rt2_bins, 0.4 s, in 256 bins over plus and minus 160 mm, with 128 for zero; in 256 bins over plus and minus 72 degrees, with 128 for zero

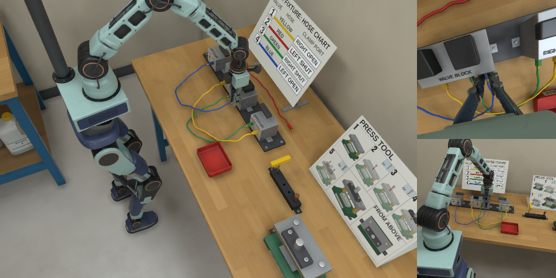R 511 -222 68, -1 0 -100, -8 -100 0, 13. Camera -121 -1124 1319, 28 51 -81, 88 -48 1

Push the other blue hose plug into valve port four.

0 119 129 128 128 128 128 255
